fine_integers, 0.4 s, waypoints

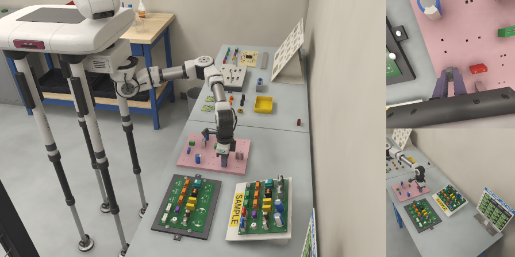R 721 -190 17, 0 1 -100, 0 100 1, 12. Base. Camera 885 -1240 952, -22 78 -58, 97 24 -4
72131,-18950,1660,9,31395,90,1224,0,0,0

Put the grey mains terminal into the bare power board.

71529,-19523,6217,-1,31396,79,831,-16,28,2
